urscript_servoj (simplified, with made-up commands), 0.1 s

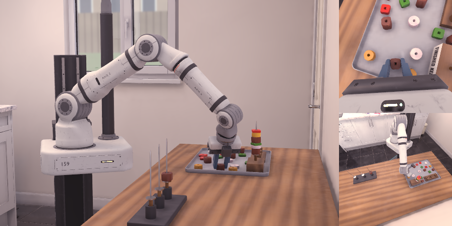R joints -53 51 83 28 66 43, 330 508 25, -50 4 -87, 10 100 -1, 29. Torso joints 510. Base. Camera 1973 -102 432, -96 25 -12, 25 97 0
servoj([-0.9195, 0.8984, 1.4461, 0.4803, 1.1445, 0.7421])
rq_move(189)
set_torso([0.510])
set_base([0.000, 0.000, 0.0000])

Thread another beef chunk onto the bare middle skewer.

servoj([-0.9183, 0.8788, 1.4490, 0.4782, 1.1579, 0.7527])
rq_move(193)
set_base([0.000, 0.000, 0.0001])
